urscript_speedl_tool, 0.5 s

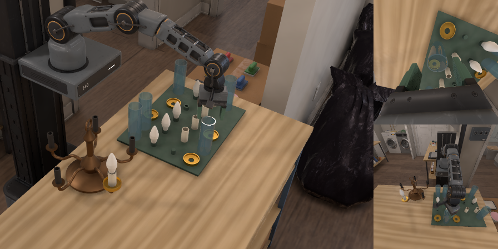R 179 1065 1332, 0 99 -14, -100 0 -1, 70. Base. Camera 1259, 6 64 76, 100 -9 0

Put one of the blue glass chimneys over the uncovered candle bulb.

speedl(in_tool([-0.004, 0.000, 0.018, 0.00, 0.00, 0.00]), a=5)
rq_move(66)
set_base([0.000, 0.000, 0.000])
